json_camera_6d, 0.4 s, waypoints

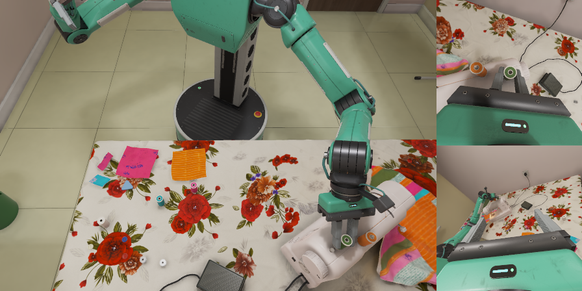R -306 -328 618, 56 81 -16, -82 57 3, 110. L 295 225 606, 7 96 27, -99 10 -10, 24. Camera 903, 2 -54 -84
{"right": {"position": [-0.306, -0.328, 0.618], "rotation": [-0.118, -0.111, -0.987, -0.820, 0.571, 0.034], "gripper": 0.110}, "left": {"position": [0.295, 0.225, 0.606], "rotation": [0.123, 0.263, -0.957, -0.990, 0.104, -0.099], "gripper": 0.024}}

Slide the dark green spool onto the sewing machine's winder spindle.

{"right": {"position": [-0.306, -0.328, 0.618], "rotation": [-0.118, -0.112, -0.987, -0.820, 0.571, 0.034], "gripper": 0.110}, "left": {"position": [0.295, 0.230, 0.615], "rotation": [0.118, 0.264, -0.957, -0.990, 0.110, -0.091], "gripper": 0.016}}
